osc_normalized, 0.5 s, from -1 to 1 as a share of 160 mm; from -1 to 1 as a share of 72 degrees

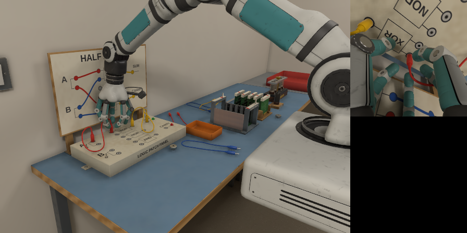R 741 16 82, 9 6 -99, 30 95 9, 51, tips 0 -46 147, 21 -6 146, 17 23 146, -15 22 146, -24 -8 148. Base. Camera 24 591 440, 56 -75 -35, -80 -61 1

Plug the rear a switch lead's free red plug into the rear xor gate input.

[0.002, -0.002, 0.090, 0.000, 0.000, 0.000, 0.26, 0.000, 0.000, 0.000, 0.000, 0.000, 0.000, 0.000, 0.000, 0.000, -0.023, 0.019, 0.021, 0.004, 0.006, -0.004, 0.000, 0.000, 0.000]
